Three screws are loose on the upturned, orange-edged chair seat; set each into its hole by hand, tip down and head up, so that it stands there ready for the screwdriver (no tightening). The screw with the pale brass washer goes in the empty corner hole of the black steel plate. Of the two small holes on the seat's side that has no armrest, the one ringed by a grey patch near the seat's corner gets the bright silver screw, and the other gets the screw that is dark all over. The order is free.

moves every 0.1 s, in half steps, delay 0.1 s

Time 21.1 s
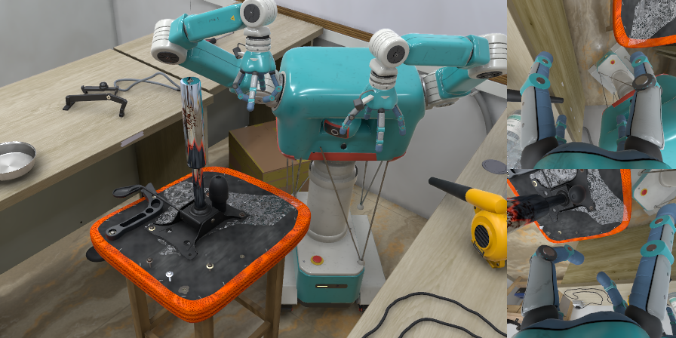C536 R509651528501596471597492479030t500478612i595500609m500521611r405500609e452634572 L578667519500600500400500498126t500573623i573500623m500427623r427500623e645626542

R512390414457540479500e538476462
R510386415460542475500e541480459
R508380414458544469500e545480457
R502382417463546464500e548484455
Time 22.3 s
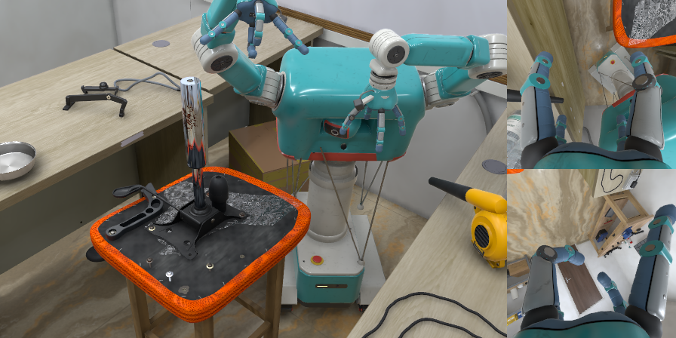C536 R505598475500561421507421439030t500478611i595500610m500521611r405500610e482627546 L578667519500600500400500498126t500573623i573500623m500427623r427500623e645626542

R473540439508540467500e543516467
R477550446512538472500e539516472
R483556455513534478500e534516475
R488556463513528483500e529516478
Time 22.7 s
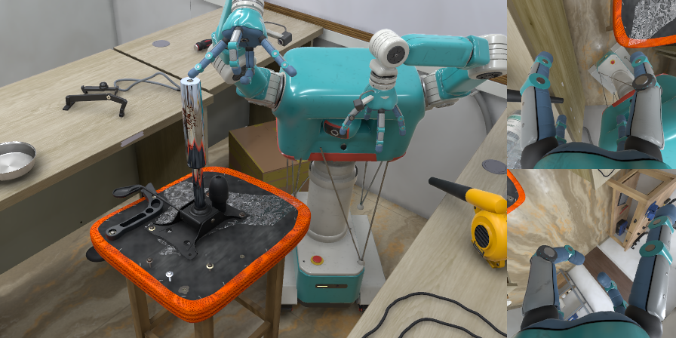C536 R498609460492569428464431437030t500478611i595500610m500521611r405500610e494631538 L578667519500600500400500498126t500573623i573500623m500427623r427500623e645626542

R490554471512524486500e526514480
R495546480512520488500e522512487
R497532488508514493500
R498520492505508497500
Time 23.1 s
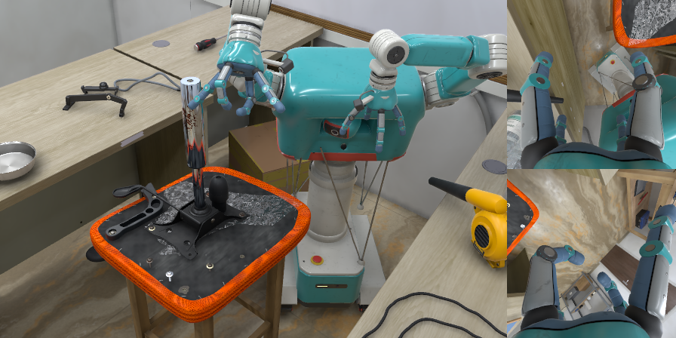C536 R497620454488576436448440439030t500478611i595500610m500521611r405500610e498633536 L578667519500600501400500498126t500573623i573500623m500427623r427500623e645626542

R498508497502504499500
hold
R499496503500500500500
hold
